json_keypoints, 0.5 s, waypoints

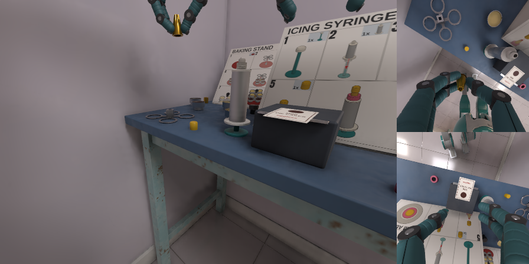R 488 -78 230, 1 0 -100, 23 97 0, 57, tips 0 -38 146, 12 36 147, -12 37 147. L 524 145 226, -1 0 -100, 1 -100 0, 8, tips 0 12 145, 12 -12 146, -12 -13 146. Base. Camera 187 22 134, 92 23 -33, 24 -97 0
{"right": {"points": [486.5, -78.3, 350.1, 478.5, -115.6, 230.0, 496.6, -40.5, 230.2], "thumb": [0.0, -37.7, 145.6], "index": [11.5, 36.4, 146.6], "middle": [-11.5, 36.8, 146.9]}, "left": {"points": [524.8, 144.3, 346.1, 524.3, 130.9, 226.1, 524.1, 158.5, 226.2], "thumb": [0.0, 12.5, 145.0], "index": [11.5, -11.8, 146.0], "middle": [-11.5, -12.6, 146.3]}, "base": [0.0, 0.0, 0.000]}

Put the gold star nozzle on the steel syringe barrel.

{"right": {"points": [416.0, -164.5, 313.8, 430.6, -200.1, 193.7, 401.2, -128.1, 194.0], "thumb": [0.0, -37.1, 145.6], "index": [11.5, 36.7, 146.7], "middle": [-11.5, 37.1, 147.0]}, "left": {"points": [569.0, 31.2, 346.2, 569.4, 21.9, 226.2, 569.4, 41.9, 226.3], "thumb": [0.0, 1.3, 140.0], "index": [11.5, -3.3, 142.3], "middle": [-11.5, -1.9, 142.3]}, "base": [-0.1, 0.1, 0.000]}
